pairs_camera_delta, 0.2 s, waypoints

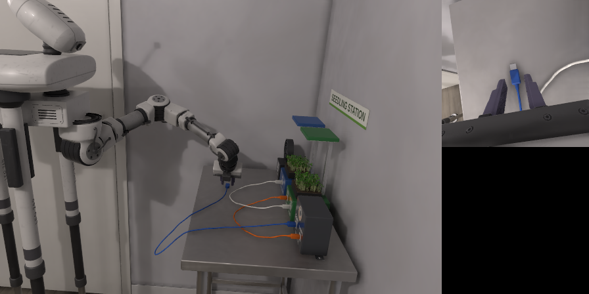R 28 145 1404, 1 60 80, 99 9 -8, 31. Camera 612, 5 -95 -32

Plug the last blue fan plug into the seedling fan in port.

position x=+0 y=+10 z=+12 rotation rx=+0.0 ry=+0.1 rz=-0.1
